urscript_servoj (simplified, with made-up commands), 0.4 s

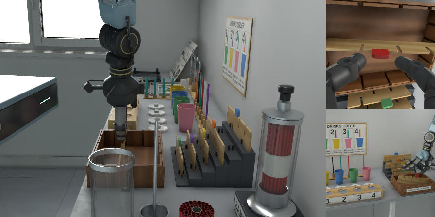R joints -21 27 27 143 -4 3 -50, 317 348 979, -4 26 -97, -14 96 26, 44, tips 0 -35 176, 30 122 159, 0 33 178, -30 122 159. Torso joints 612. Camera 531 -607 1323, -9 96 -28, 99 11 3
servoj([-0.3678, 0.4768, 0.4786, 2.5043, -0.0629, 0.0494, -0.8734])
rq_move(181)
set_thumb([0.000, -0.035, 0.176])
set_index([0.030, 0.122, 0.159])
set_middle([0.000, 0.033, 0.178])
set_ring([-0.030, 0.122, 0.159])
set_torso([0.612])

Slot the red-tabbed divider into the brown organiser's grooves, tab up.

servoj([-0.4174, 0.5210, 0.4333, 2.4970, -0.0684, 0.0063, -0.8682])
rq_move(180)
set_index([0.030, 0.125, 0.156])
set_ring([-0.030, 0.125, 0.156])
